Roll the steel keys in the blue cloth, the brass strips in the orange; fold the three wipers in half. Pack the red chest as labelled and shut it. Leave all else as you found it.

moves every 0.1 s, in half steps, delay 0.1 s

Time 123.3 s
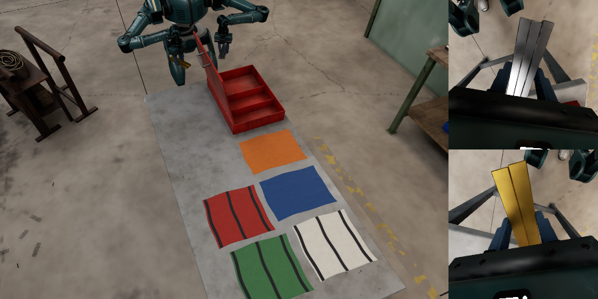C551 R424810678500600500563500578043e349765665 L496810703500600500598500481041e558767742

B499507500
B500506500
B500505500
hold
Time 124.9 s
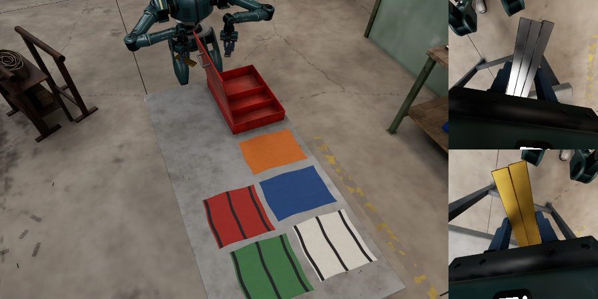C551 R433810682500600500563500578043e359765670 L505810708500600500598500481041e567767746

B499510500
B499509500
B499508500
B499507500
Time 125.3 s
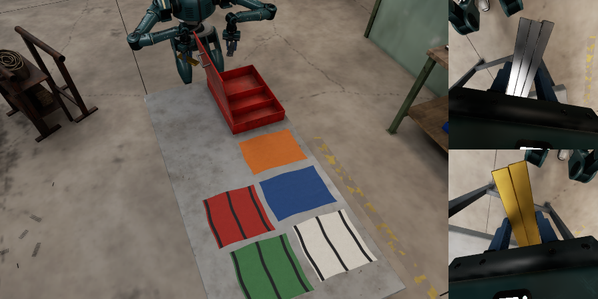C551 R437810684500600500563500578043e362765671 L509810710500600500598500481041e571767748

B499505500
B500504500
hold
B500501500
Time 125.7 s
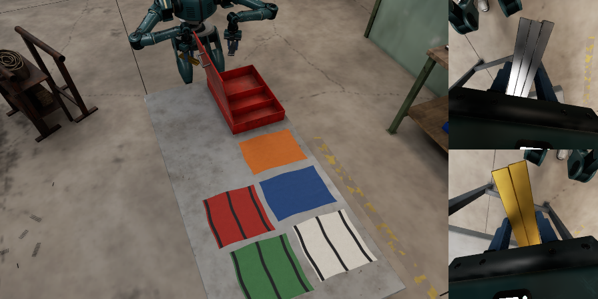C551 R438810684500600500563500578043e364765672 L510810710500600500598500481041e573767749

B500501500
B500502500
B500503500
B499504500
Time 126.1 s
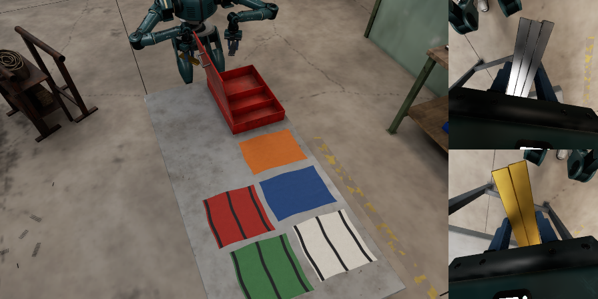C551 R439810685500600500563500578043e365765672 L511810710500600500598500481041e573767749

B499505500
B499506500
B500507500
B500508500
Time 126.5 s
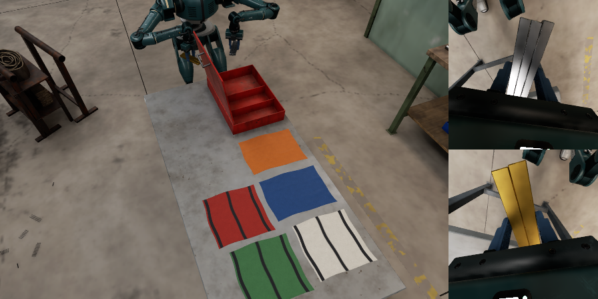C551 R441810686500600500563500578043e367765674 L513810712500600500598500481041e576767750

B499509500
B499510500
B499511500
B499511500
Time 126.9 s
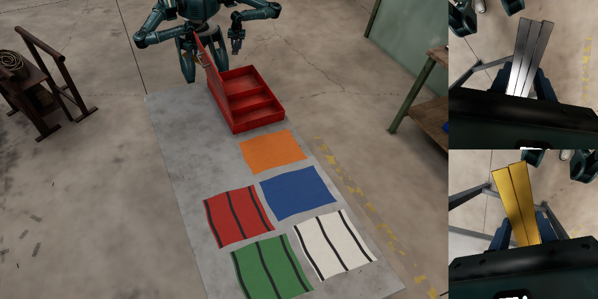C551 R445810688500600500563500578043e371765676 L517810714500600500598500481041e580767752

B499512500
B499513500
B499514500
B498515500
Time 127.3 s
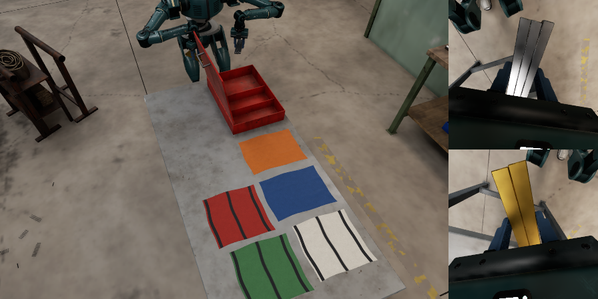C551 R451810690500600500563500578043e376765678 L523810716500600500598500481041e585767755

B498515500
B499515500
B499516500
B498517500
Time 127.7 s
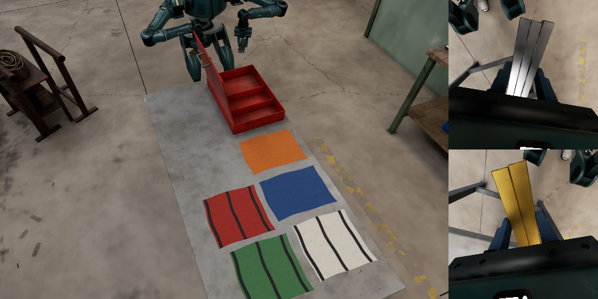C551 R456810693500600500563500578043e382765681 L528810719500600500598500481041e591767758

B498517500
B499517500
B499517500
B498517500
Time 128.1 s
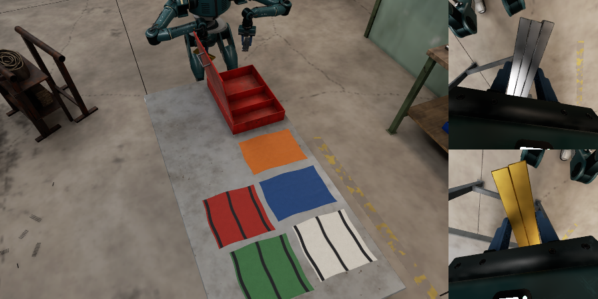C551 R464810697500600500563500578043e389765684 L536810723500600500598500481041e598767761

B498517500
B499517500
B499517500
B498517500
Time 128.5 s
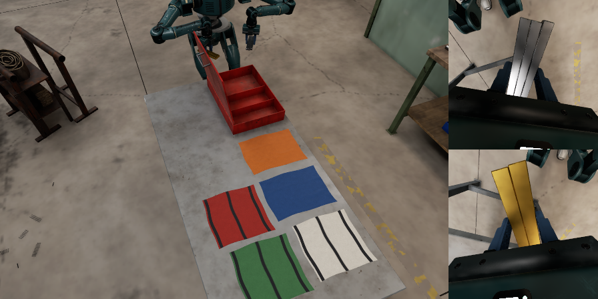C551 R471810700500600500563500578043e396765687 L543810726500600500598500481041e605767764

B498516500
B499516500
B499516500
B499515500
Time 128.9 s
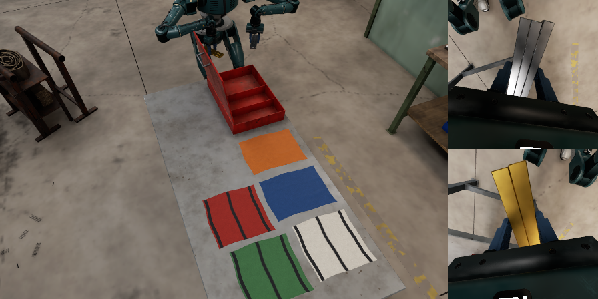C551 R477810703500600500563500578043e403765691 L549810729500600500598500481041e611767767

B498514500
B498514500
B499513500
B499512500
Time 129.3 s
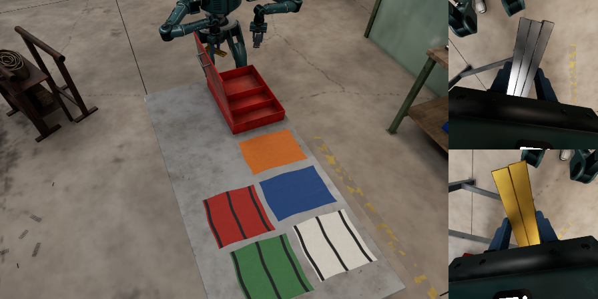C551 R483810706500600500563500578043e408765693 L555810732500600500598500481041e617767770

B499512500
B499511500
B499510500
B499509500
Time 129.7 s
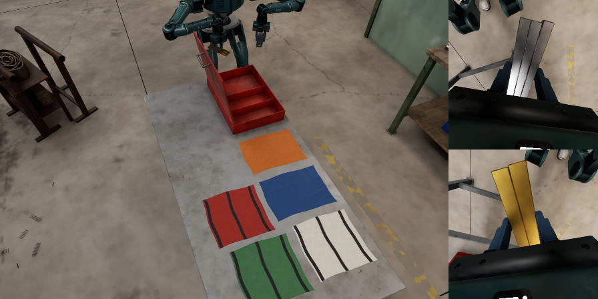C551 R487810708500600500563500578043e413765695 L559810733500600500598500481041e621767772

B500508499
B500507500
B499506500
B499505500
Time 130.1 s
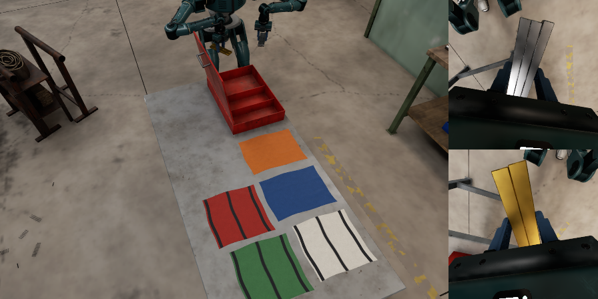C551 R489810709500600500563500578043e416765697 L561810735500600500598500481041e624767773

B500504500
hold
B500501500
hold
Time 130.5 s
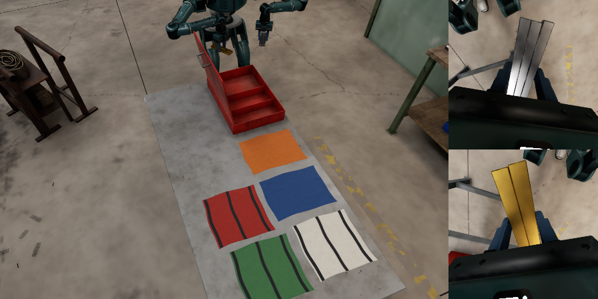C551 R490810709500600500563500578043e417765697 L562810735500600500598500481041e625767774

B500502499
B500503497
B500504495
B500505493
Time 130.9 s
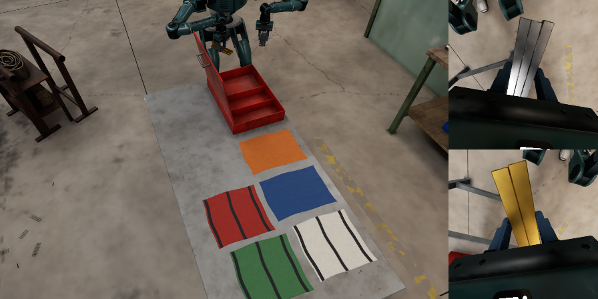C551 R491810710500600500563500577043e417765698 L563810735500600500598500480041e626767773

B500507492
B501508491
B501509489
B501509488
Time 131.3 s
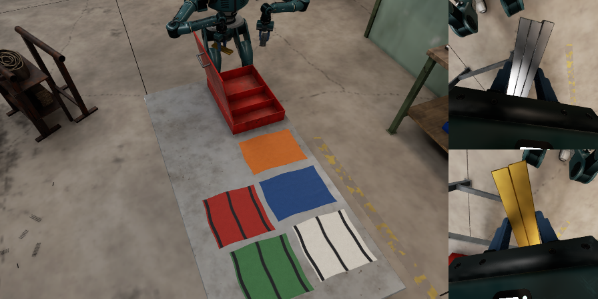C551 R492810711500600500565500576043e417765702 L564810734500600500597500477041e629767770

B500510488
B500510488
B501510488
B501510488
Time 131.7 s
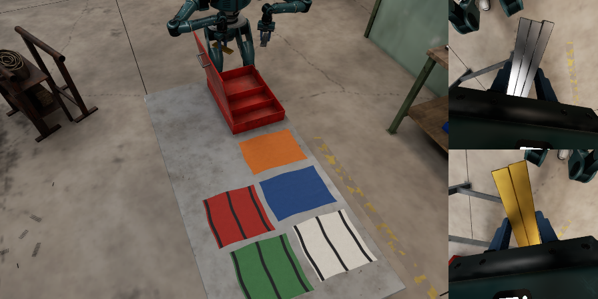C551 R492810713500600500568500573043e418765706 L566810733500600500597500474041e632767767

B501509489
B500508490
B500507491
B500507492
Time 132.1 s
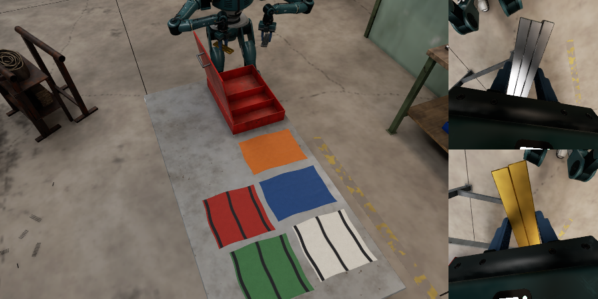C551 R493810714500600500571500571043e419765710 L568810732500600500596500471041e634767764

B501506493
B501504495
hold
B500501499
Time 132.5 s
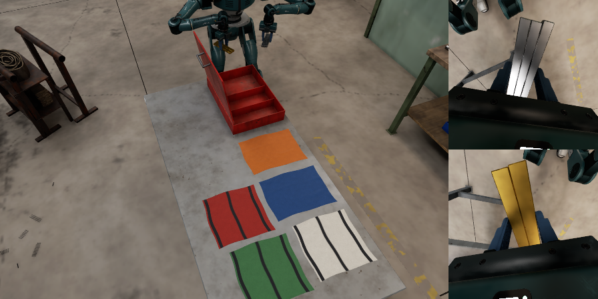C551 R494810714500600500572500570043e419765711 L568810731500600500595500469041e635767762

B500501499
B500502497
B500504495
B500505494
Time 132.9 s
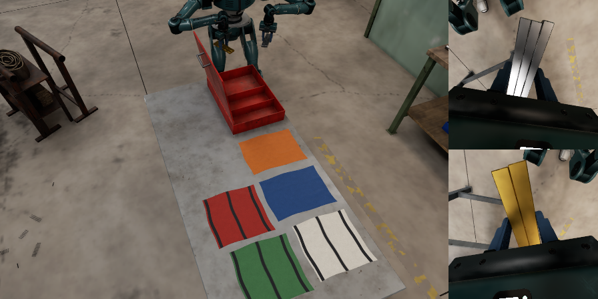C551 R494810715500600500572500569043e419765712 L569810731500600500595500468041e636767761

B500506492
B500508491
B501509490
B501509489
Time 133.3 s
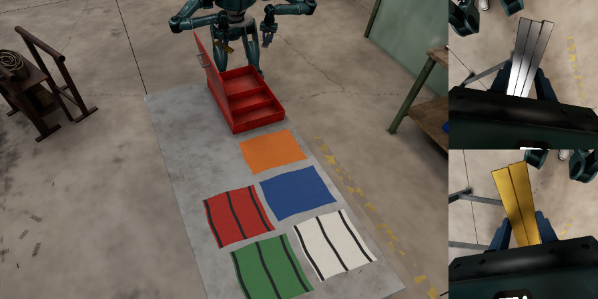C551 R495810716500600500574500567043e420765716 L570810730500600500594500466041e638767759

B501510488
B500510488
B500510488
B501510488
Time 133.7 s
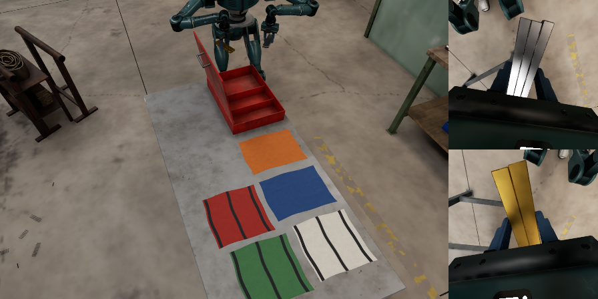C551 R496810717500600500576500564043e421765720 L572810729500600500593500463041e641767755

B501509488
B501509489
B500508490
B500507491
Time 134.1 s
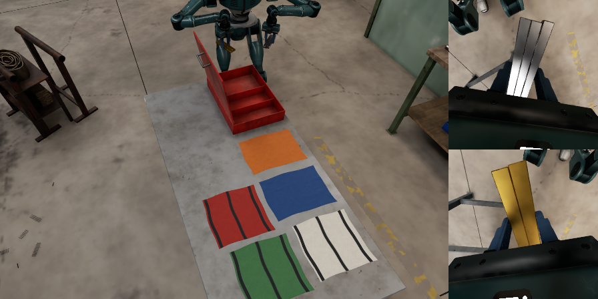C551 R497810719500600500579500562043e423765724 L573810727500600500591500459041e643767751

B500506493
B500505495
B500503496
hold
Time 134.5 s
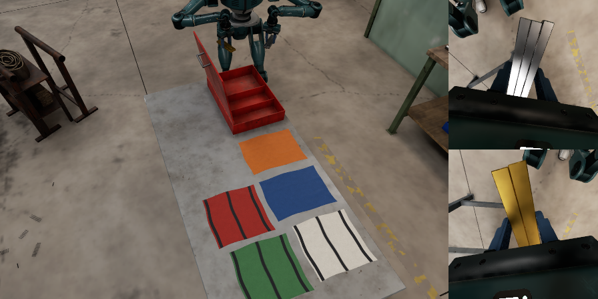C551 R498810719500600500580500560043e423765726 L574810727500600500591500458041e644767749

B501501499
B501502498
B500503496
B500504495
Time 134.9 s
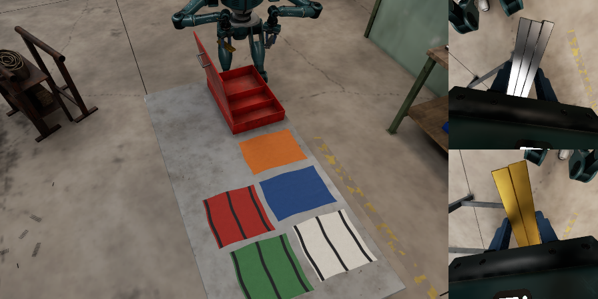C551 R498810719500600500580500560043e424765726 L574810726500600500590500457041e645767748

B500506493
B500507492
B500508490
B501509489
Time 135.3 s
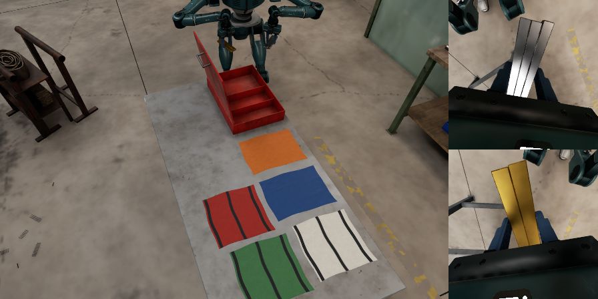C551 R499810721500600500582500557043e425765729 L575810725500600500589500454041e646767745

B501510488
B501510488
B501510488
B500510488
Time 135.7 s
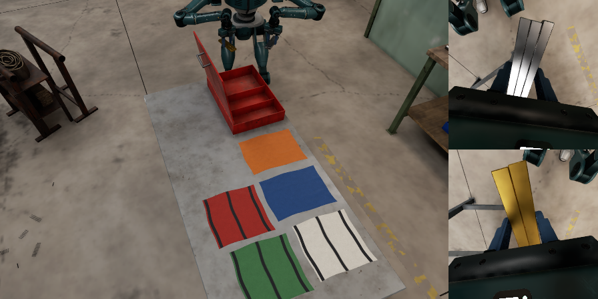C551 R500810722500600500584500554043e426765733 L577810724500600500587500451041e648767741

B500509488
B501509489
B501508490
B500507491
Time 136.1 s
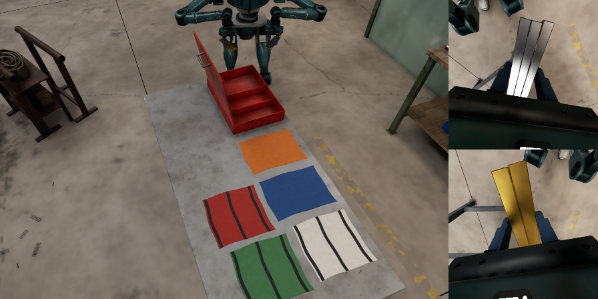C551 R502810723500600500586500552043e428765737 L578810722500600500586500449041e650767737

B500506493
B500505494
B500504496
hold
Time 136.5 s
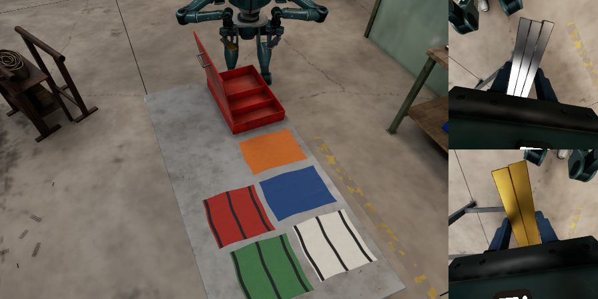C551 R502810723500600500586500550043e429765739 L579810722500600500585500447041e651767735

B500501499
B501501498
B501502497
B500504495
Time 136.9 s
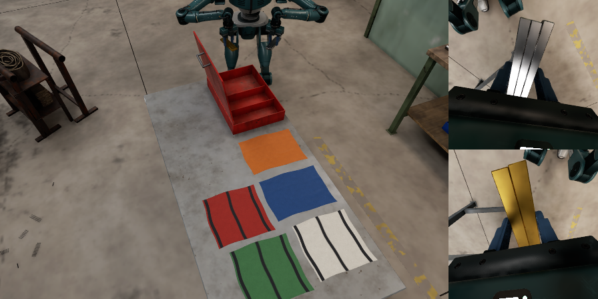C551 R502810723500600500587500550043e429765739 L579810721500600500584500446041e651767734

B500506493
B500507491
B501508490
B501509489
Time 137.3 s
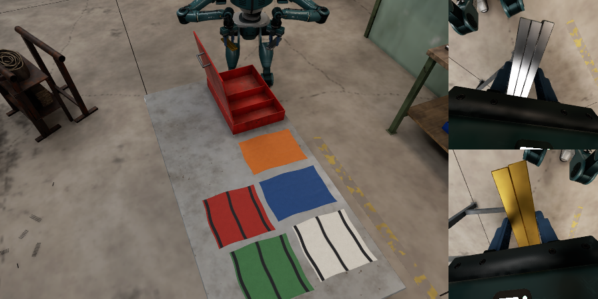C551 R503810724500600500588500547043e431765742 L580810720500600500583500444041e653767731

B500510489
B500510488
B501510488
B501510488
